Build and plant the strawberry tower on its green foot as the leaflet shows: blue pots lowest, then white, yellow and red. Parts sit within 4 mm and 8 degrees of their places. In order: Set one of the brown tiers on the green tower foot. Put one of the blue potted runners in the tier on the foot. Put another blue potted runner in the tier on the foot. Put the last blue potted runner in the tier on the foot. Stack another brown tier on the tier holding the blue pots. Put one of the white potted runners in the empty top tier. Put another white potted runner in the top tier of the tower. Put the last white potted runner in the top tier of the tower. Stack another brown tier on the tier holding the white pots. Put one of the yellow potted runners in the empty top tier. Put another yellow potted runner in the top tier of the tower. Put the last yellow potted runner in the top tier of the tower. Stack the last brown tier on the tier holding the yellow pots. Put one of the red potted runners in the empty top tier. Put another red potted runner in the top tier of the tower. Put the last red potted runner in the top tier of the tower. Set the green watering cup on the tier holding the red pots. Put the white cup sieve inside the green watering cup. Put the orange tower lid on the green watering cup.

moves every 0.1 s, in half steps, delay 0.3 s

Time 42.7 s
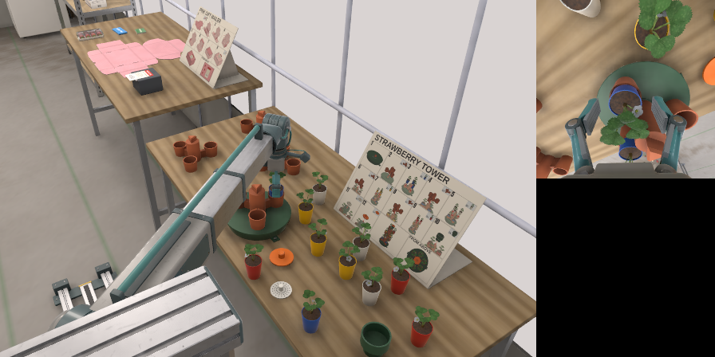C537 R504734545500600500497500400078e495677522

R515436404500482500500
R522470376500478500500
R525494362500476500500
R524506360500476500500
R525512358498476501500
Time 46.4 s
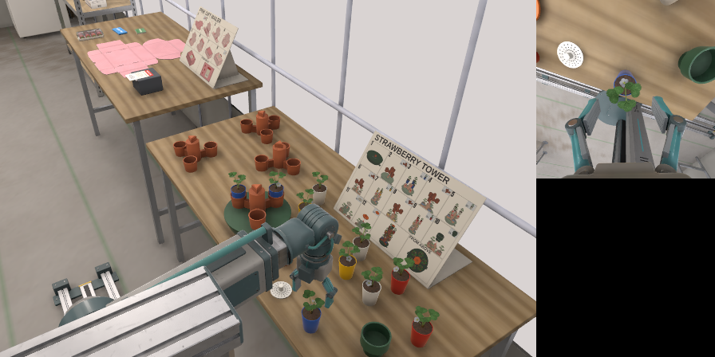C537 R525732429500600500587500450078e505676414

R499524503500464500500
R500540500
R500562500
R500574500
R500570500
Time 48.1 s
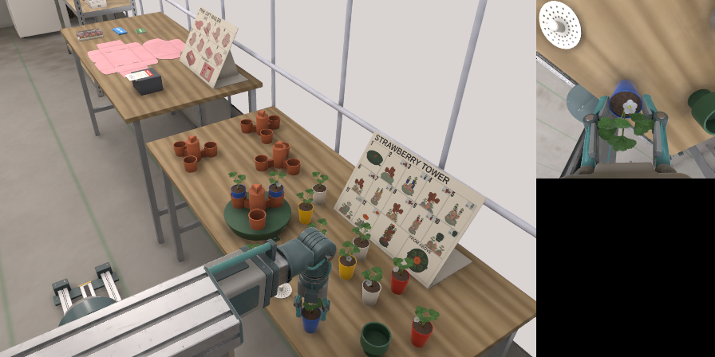C537 R525749429500600500598500482049e505689414

R480454621
R476456635
R472458641
R468460642
R463460640
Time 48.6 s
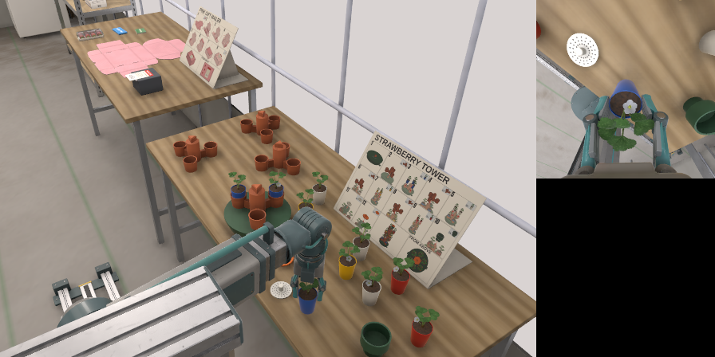C537 R522741444500600500598500482049e504682430

R458460638
R451460636
R444460635
R436460631
R431460629
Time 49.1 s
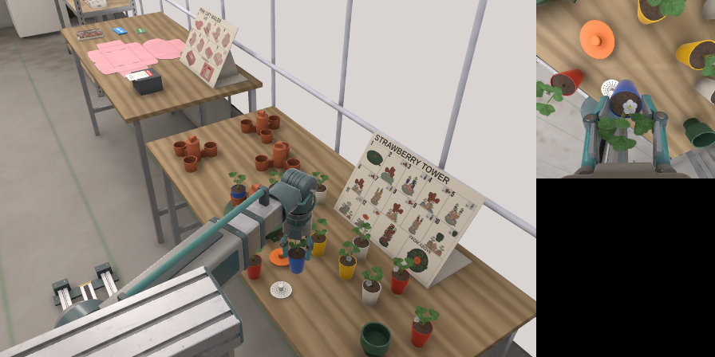C537 R515732472500600499598500482049e500676455

R425460625
R423464623
R423470619
R425480612
R439502592
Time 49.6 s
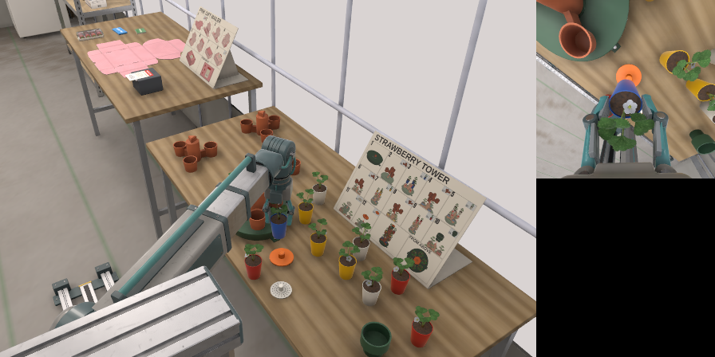C537 R502725498500600500598500482049e489669478

R455520566
R476522537
R487514518
hold
hold
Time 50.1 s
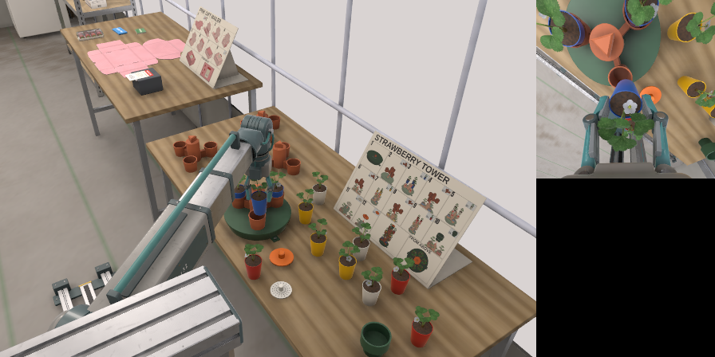C537 R490724517500600500598500482049e480669494

hold
hold
R500526500
R500550500
R500566500
R500564500
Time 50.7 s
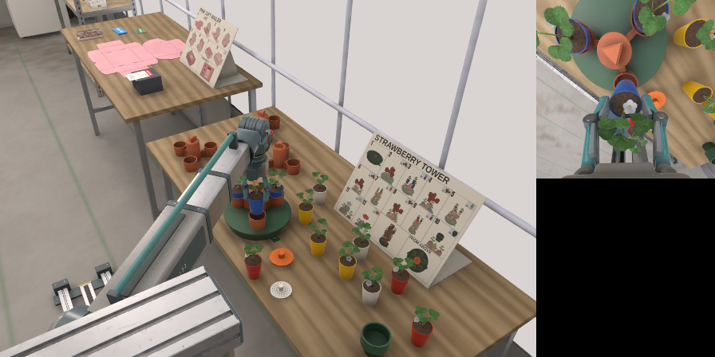C537 R489725518500600500598500482049e480670495

R500550500
R500538500500500500529
R500524500
R500514500
hold
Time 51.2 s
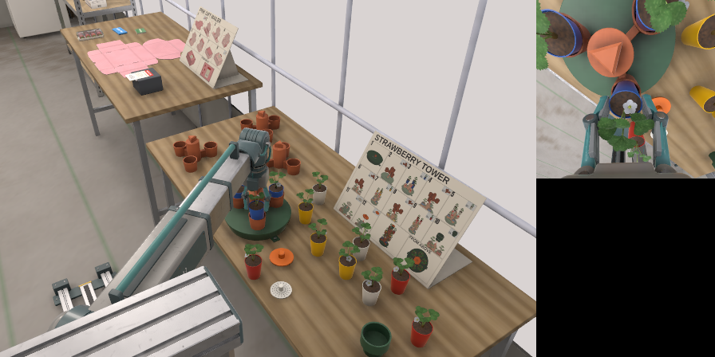C537 R489736518500600500598500482049e480680495

hold
hold
hold
hold
R500464500
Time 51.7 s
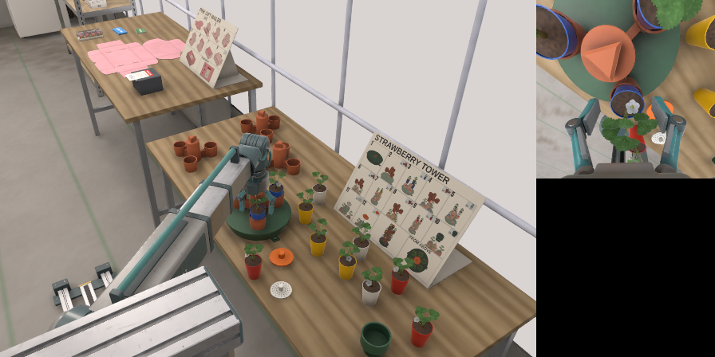C537 R489738518500600500598500482078e480681495

R500426500
R500394500
R502390499
R502420499
R500454500
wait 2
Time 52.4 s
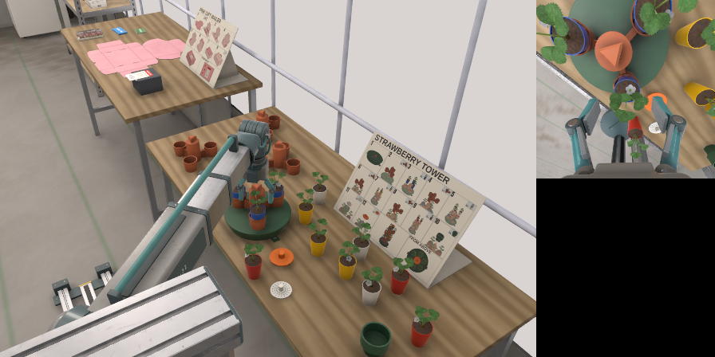C537 R489723518500600500598500482078e480667495

hold
hold
B502500499
B508500496
B517500492
B527500488
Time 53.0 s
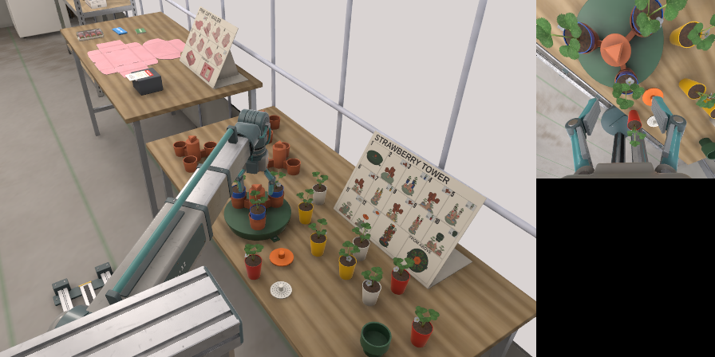C537 R489719518500600500598500482078e480665495

B536501484
B544501480
B552502477
B558503474
B563504471
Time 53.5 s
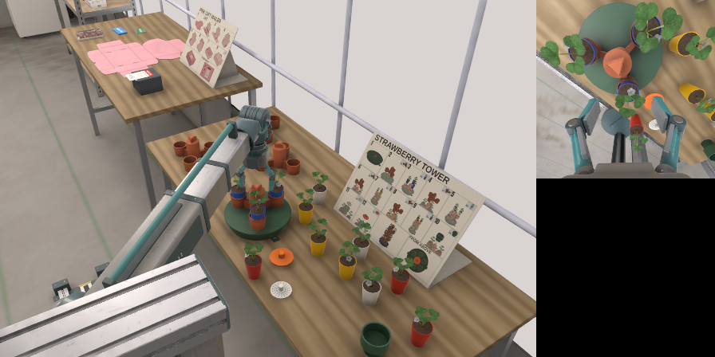C537 R489719526500600500598500478078e480665505

B567506469
B570508468
B571510468
B571511468
B570513468
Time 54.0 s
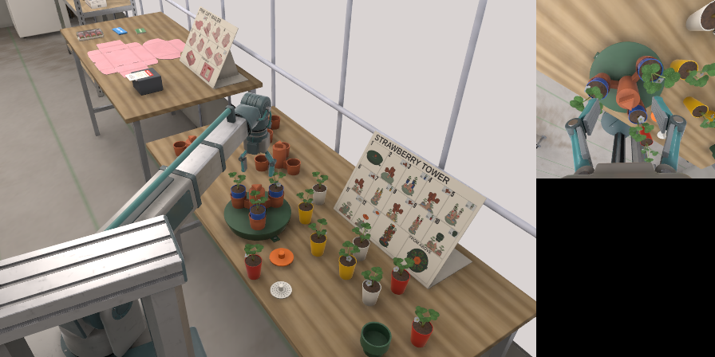C537 R489719547500600500595500468078e477665528

B567514469
B563515470
B558515473
B552514475
B546513479
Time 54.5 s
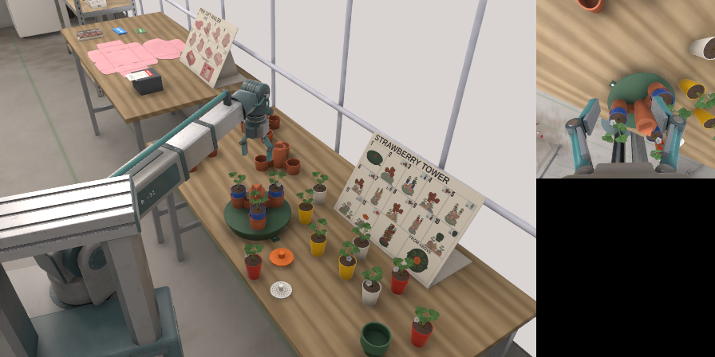C537 R488719569500600500590500457078e474665550

B538512482
B529511486
B520508490
B512504494
hold
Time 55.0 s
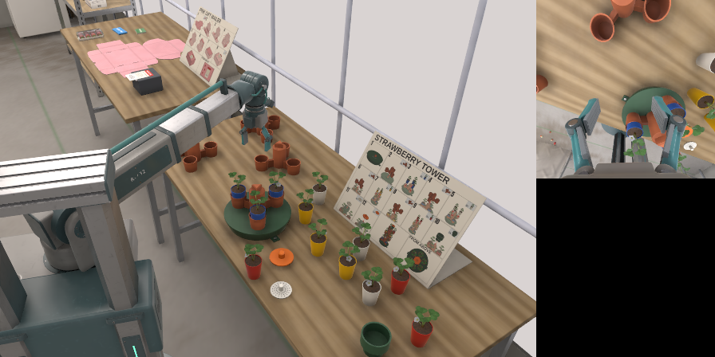C537 R487719583500600500587500450078e471665564

R502500499
hold
hold
hold
hold
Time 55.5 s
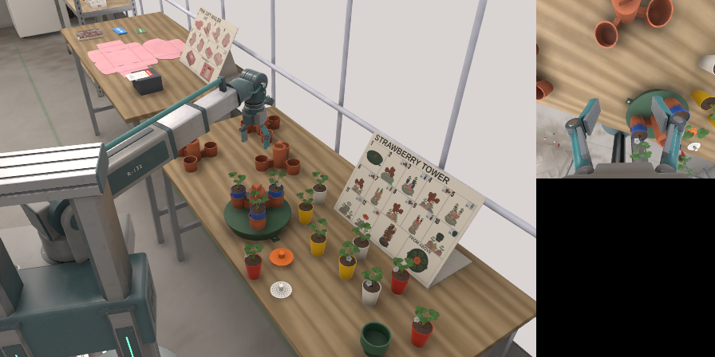C537 R487719585500600500586500449078e471665566

hold
R500494500
R500484500e500484500
R500468500e500468500
R500452500e500452500
R500438500e500438500
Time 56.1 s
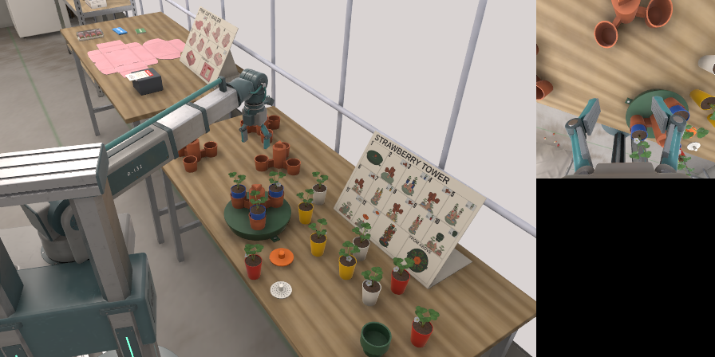C537 R487719585500600500586500449078e471664566

R500430500e500432500
R500436500e498436501
R500442500e500442500
R500442500e500442500
R500442500e500442500
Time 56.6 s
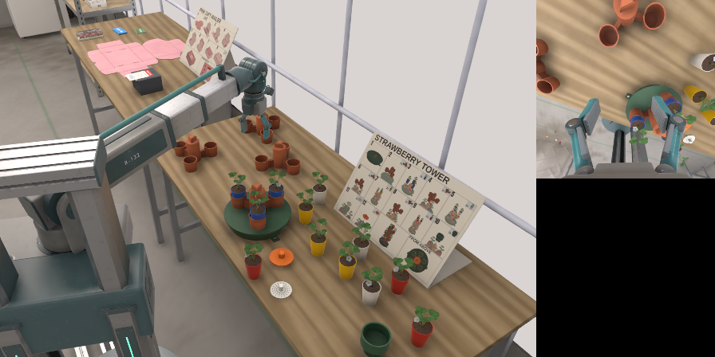C537 R487707585500600500586500449078e471653566

R500442500e500442500
R500442500e500442500
R500444500e500444500
R500448500e500448500
R500450500e500450500
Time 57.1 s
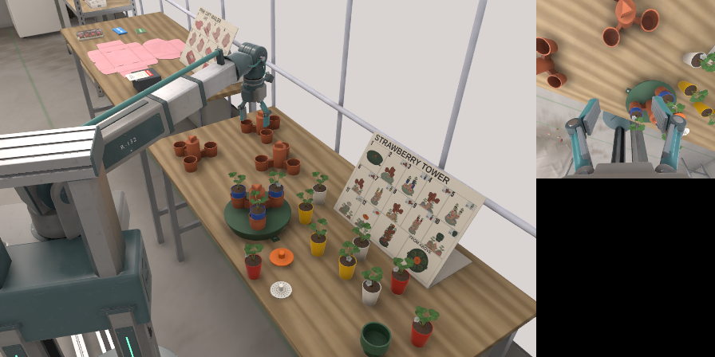C537 R487696585500600500586500449078e471641566

R500452500e500450500
R500456500e500454500
R500468500
hold
hold
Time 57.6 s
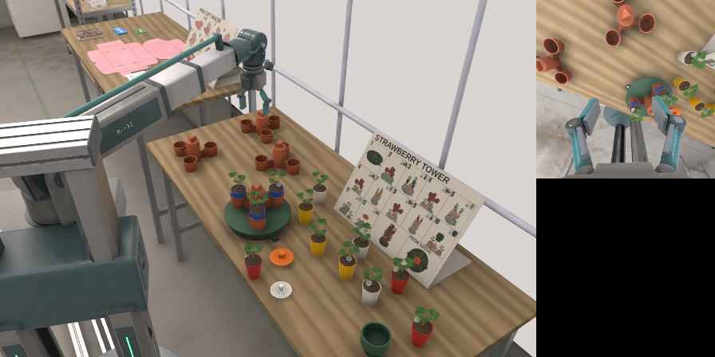C537 R487685585500600500586500449078e471631566

R500498500
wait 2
R502516533
R502534567
R504552600
R505562618
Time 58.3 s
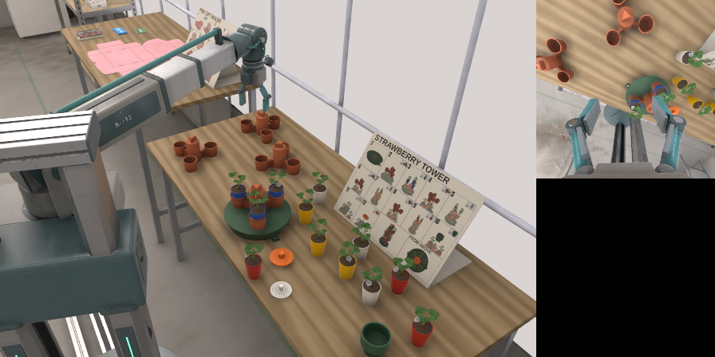C537 R487684585500600500586500449078e471629567

R506564622
R505566628
R505568628
R505568628
R505566625
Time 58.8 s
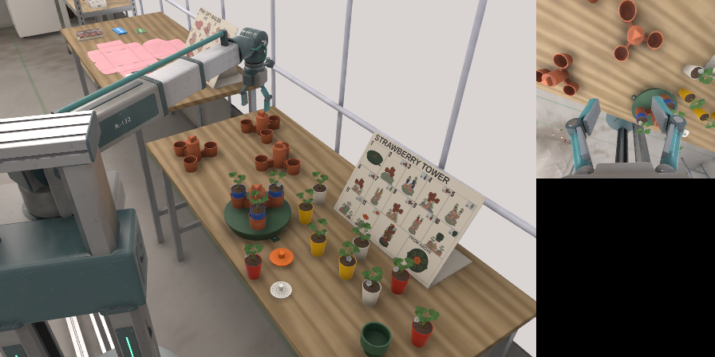C537 R488694605500600500586500449078e473639587

R505566625
R504566626
R505566628
R505568628
R507566627
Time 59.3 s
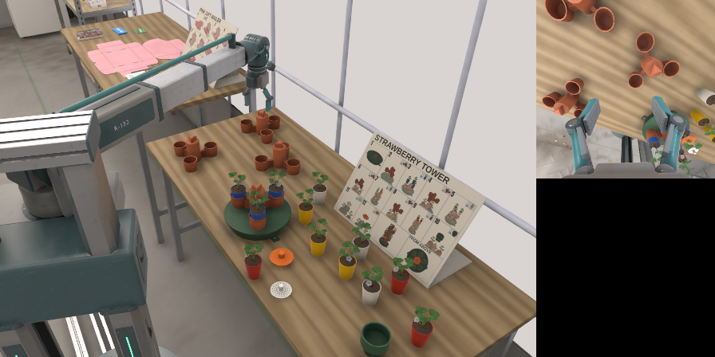C537 R489707630500600500586500449078e475651612

R505566625
R504566626
R506564622
R505562615
R503554598
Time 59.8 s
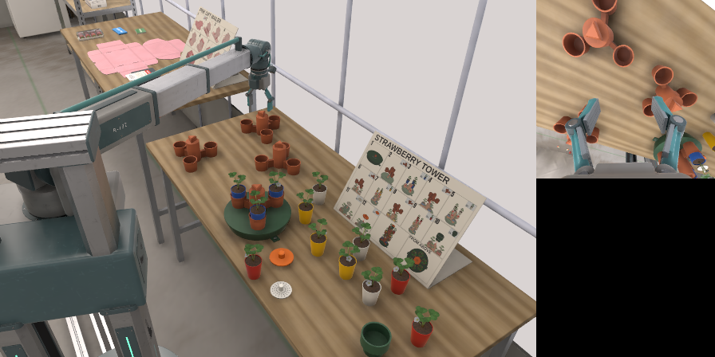C537 R490721655500600500586500449078e478663636

R503540577
R502524548
hold
hold
hold
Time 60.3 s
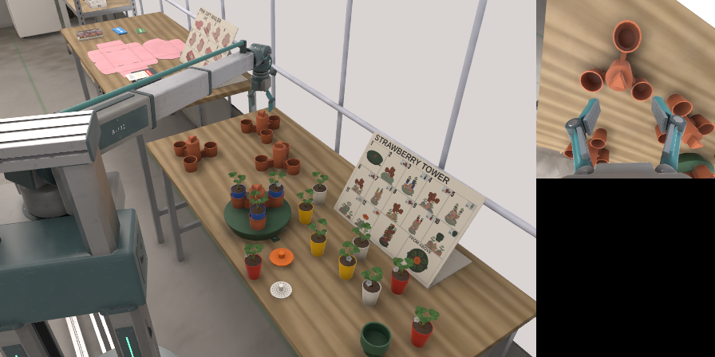C537 R491732675500600500586500449078e479672654

hold
R501518507
R501532513
R501538513
R499534508
R500544503
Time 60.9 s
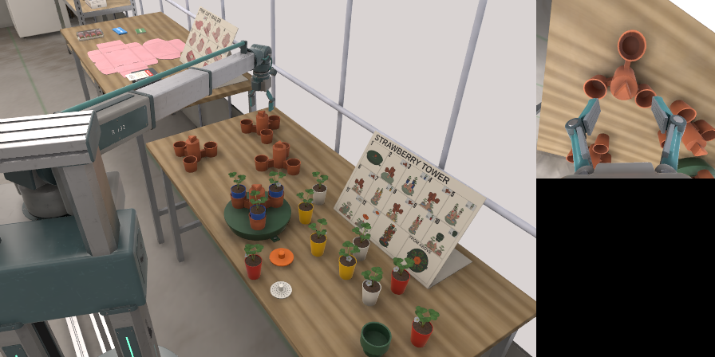C537 R491733678500600500586500449078e479674656

R500560500
R500566500
R500558500500500500466
R500536500
R500520500
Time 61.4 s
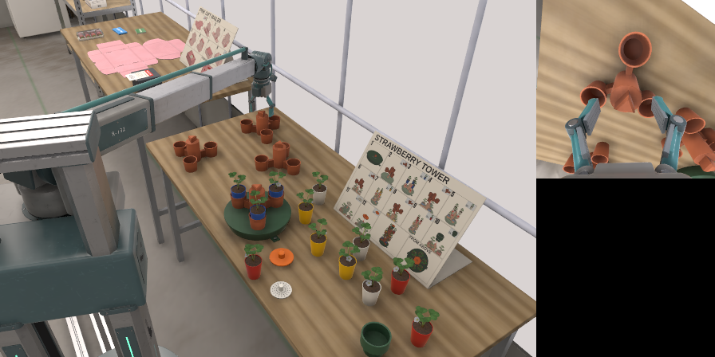C537 R491743679500600500586500449078e479683657

R500512500
R500506500
hold
hold
hold
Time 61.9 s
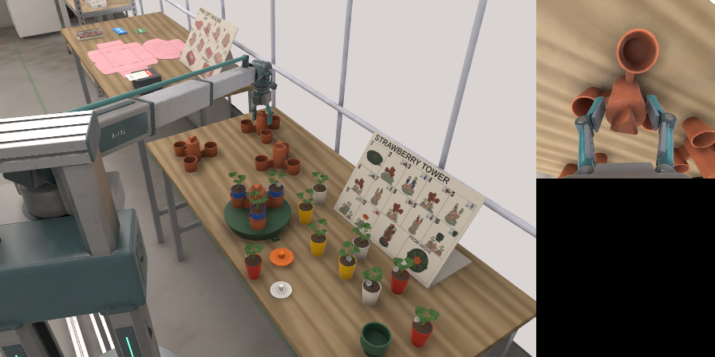C537 R491749679500600500586500449052e479688657

hold
R499478496500498500490
R498452489500494500500
R494422463500490500500
R489406435500484500500
R485408404500482500500
R481418384500480500500
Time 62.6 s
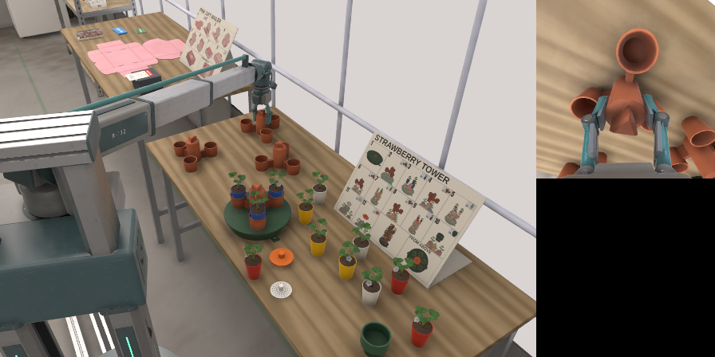C537 R490746678500600500587500450051e479683655

R479430370500478500500
R478438362500478500500
R479448360500478500500
R477452358500478500500
R479452357500478500500
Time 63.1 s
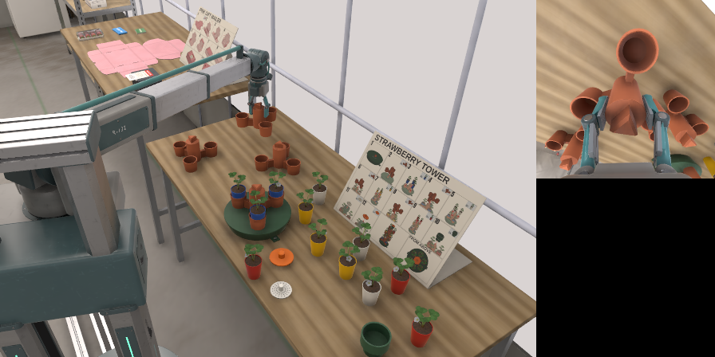C537 R487729658500600500593500462051e475668633

R482454357500478500500
R485454354500478500500
R486456356498480501500
R490454355497480500500
R494454356499478498500
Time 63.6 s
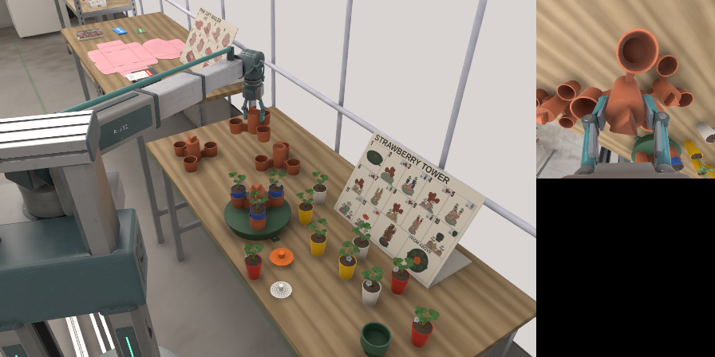C537 R483720630500600501597500477051e470660606

R499454355499478498500
R500456354500478500500
R503454354500480500500
R506454354500478500500
R510454356498478501500
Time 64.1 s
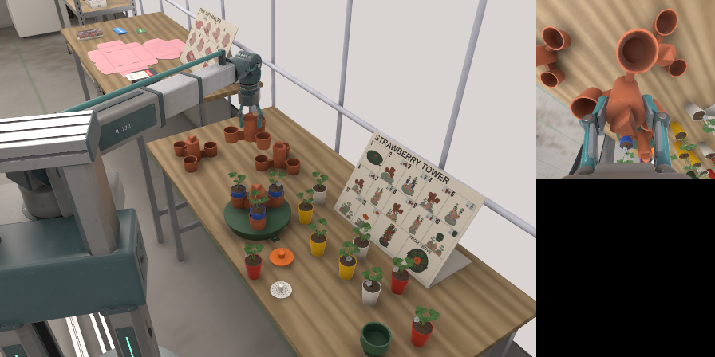C537 R482711601500600500600500491051e467652578

R512456355498478501500
R514460355500478500500
R516464354499480498500
R517476352499480498500
R519492354499480498500
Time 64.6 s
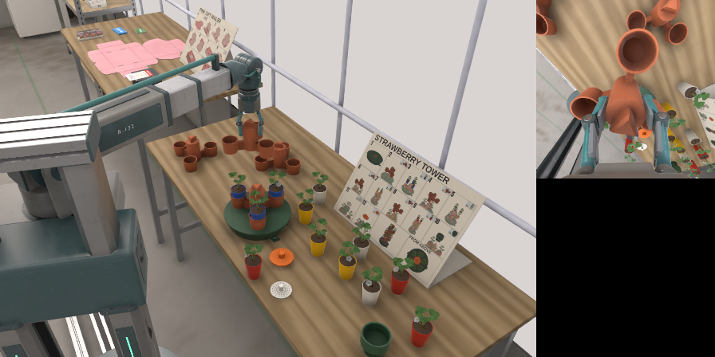C537 R484702572499600501600501506051e467644551

R516522366500478500500
R512550386500480500500
R508566421497484500500
R505568454497490500500
R501548480
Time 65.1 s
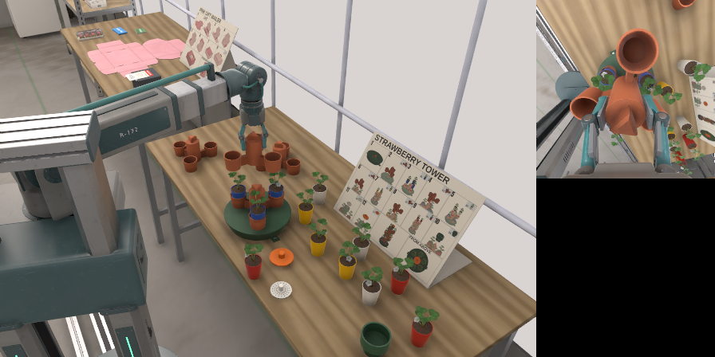C537 R487700544500600501598500521051e468645526

R500528494
hold
R500502500
hold
hold
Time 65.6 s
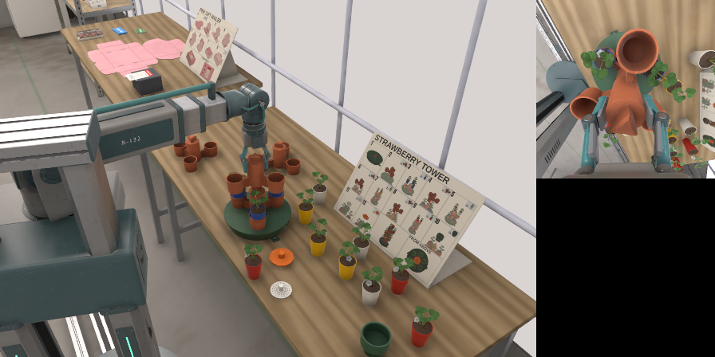C537 R488711536500600500596500526051e468652522

R500502500
R500506500
R500510500
R502512499
R502512499
R500514500
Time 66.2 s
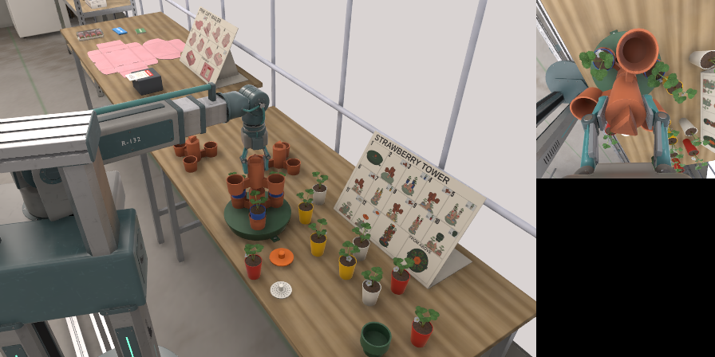C537 R488712536500600500596500526051e468653522

R500514500
R500514500
R500512500
R500512500
R500512500
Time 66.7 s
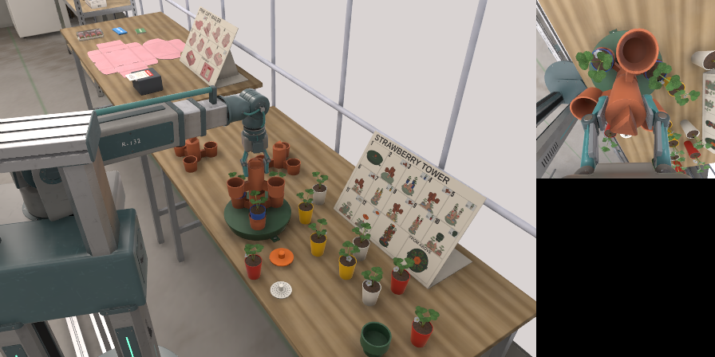C537 R488715536500600500596500526051e468655522

R500512500
R500514500
hold
R500506500
hold
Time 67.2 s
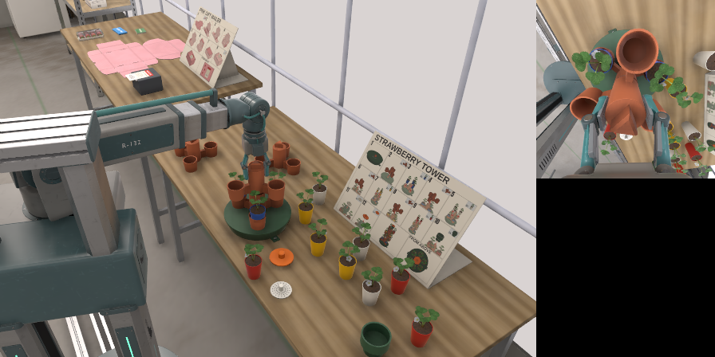C537 R488717536500600500596500526051e468658522

hold
R500502500500498500527
hold
hold
R498502501500500500500
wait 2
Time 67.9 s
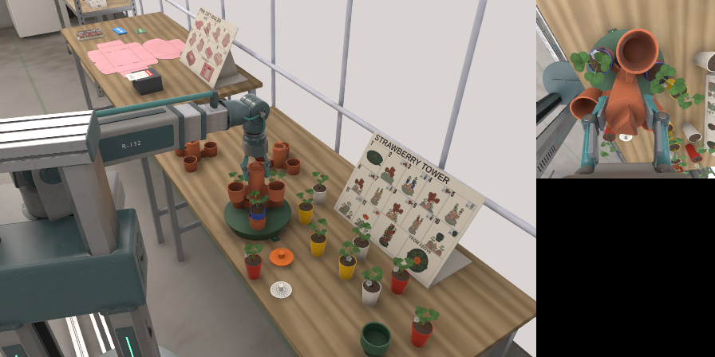C537 R488718536500600500596500527053e468658521

hold
hold
R500492500
R500460500
R503426500
R509396508500496500500
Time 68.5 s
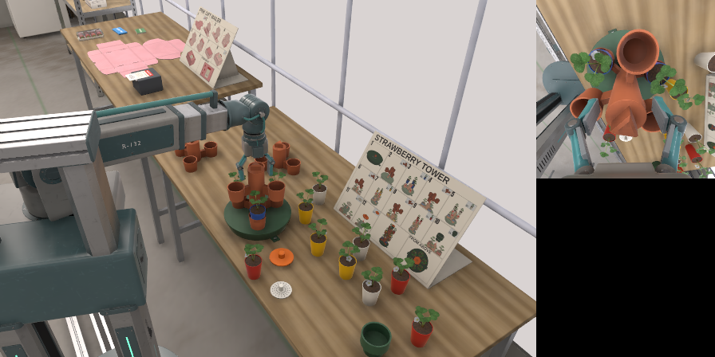C537 R488718536500600500596500527078e468658522

R521390519500494500500
R547420542500490500500
R571462563500488500500
R590506576500486500500
R598536579500486500500
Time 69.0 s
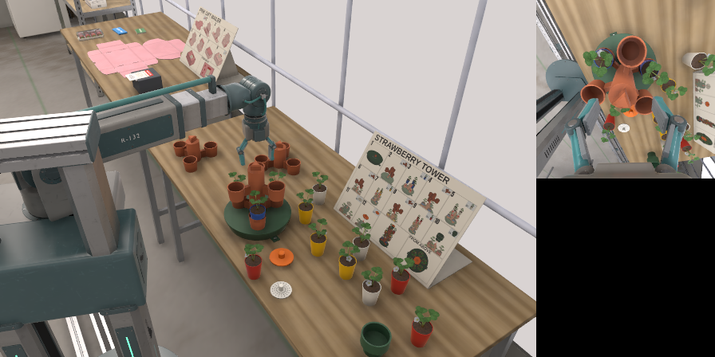C537 R491701539500600500596500529078e471644524

R604552571500486500500
R609558562500486500500
R614560549500486500500
R619560537500486500500
R619562524500486500500
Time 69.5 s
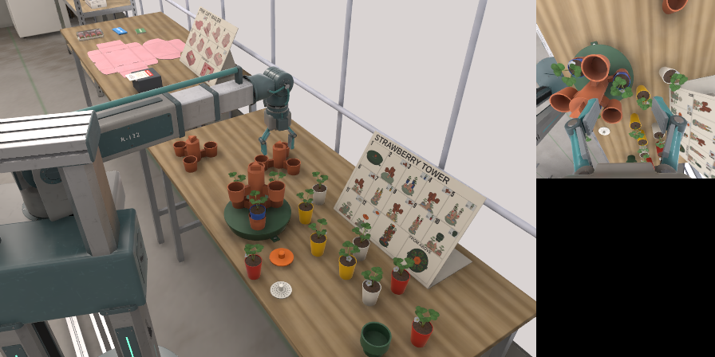C537 R510706553500600500592500538078e490649538

R618564517502486499500
R609572509502488499500
R592576508502488499500
R565574505
R540564503500494500500
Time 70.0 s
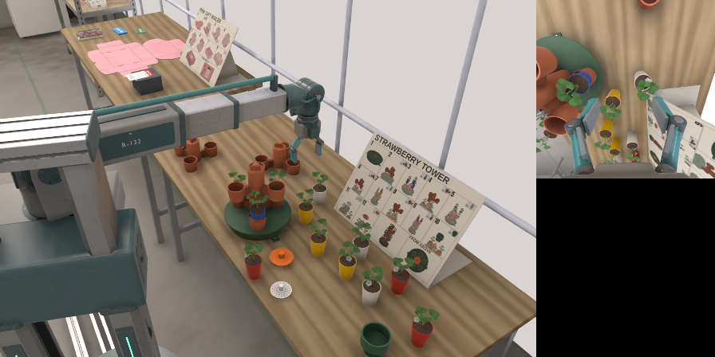C537 R533719558499600500588500547078e512660545

R518542500
R507524499
hold
R500502500
hold
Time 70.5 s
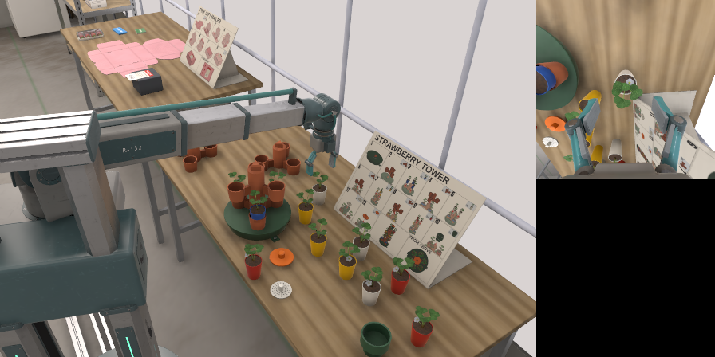C537 R542730559499600500586500551078e521670546

hold
R500518500
R500546500
R498574501
R498588501
R498580501
R500566500499500498467
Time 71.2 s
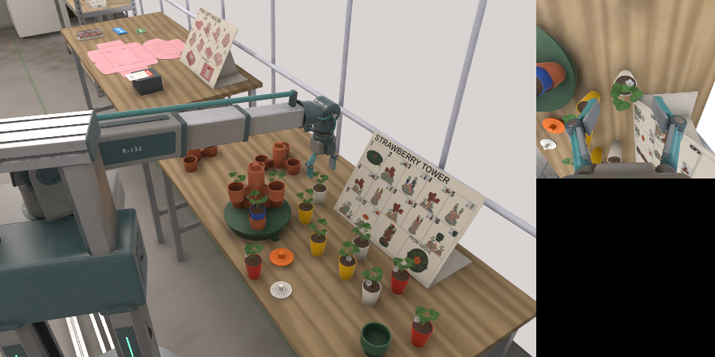C537 R542734559500600500586500551078e521675546

R500546500
R500530500
hold
hold
hold
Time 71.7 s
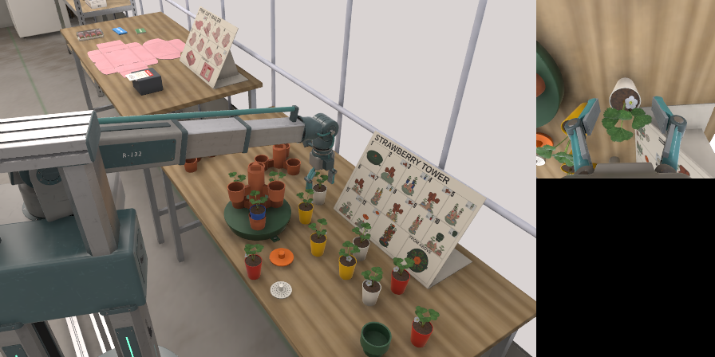C537 R542748559500600500586500551072e521686546

hold
hold
hold
R500478500
R500452500
R499414498
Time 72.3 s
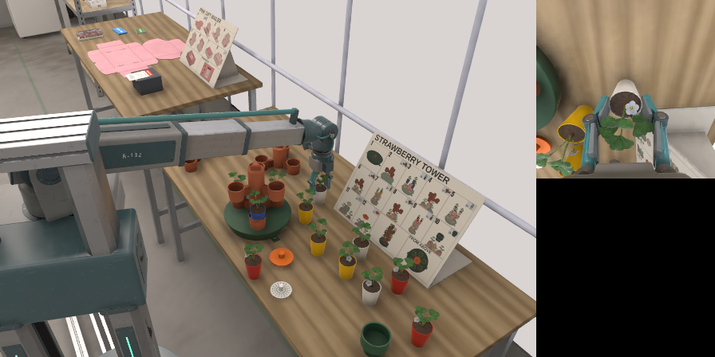C537 R542749559500600500586500551049e521686546

R499386498
R499368498
R496360498
R479360497
R458368497
